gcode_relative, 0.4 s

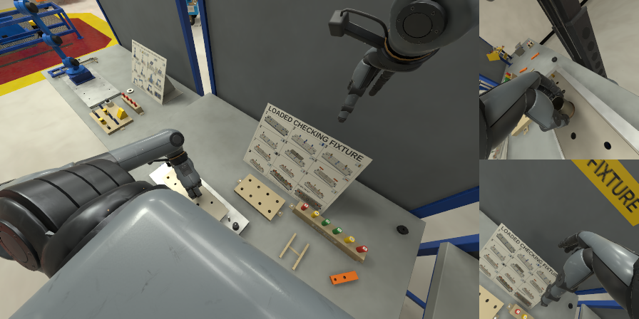R 505 12 487, 0 0 -100, 100 0 0, 96, tips 17 -13 122, 29 106 123, 6 107 125, -18 107 121. L 233 351 90, -3 -2 -100, 31 95 -3, 34, tips 17 -22 123, 26 -74 125, 6 -72 125, -14 -42 57. Base. Camera 109 40 728, 46 31 -83, 56 -83 0

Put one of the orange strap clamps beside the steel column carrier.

T2 G91 G1 X-0.2 Y0.1 Z31.7 A0.2 B-0.2 C0.0 S46.6
T2 M100 (thumb) 0.0 3.1 0.0
T2 M100 (index) -0.2 -1.3 0.1
T2 M100 (middle) 0.0 -3.3 0.0
T2 M100 (ring) 0.1 1.6 7.7
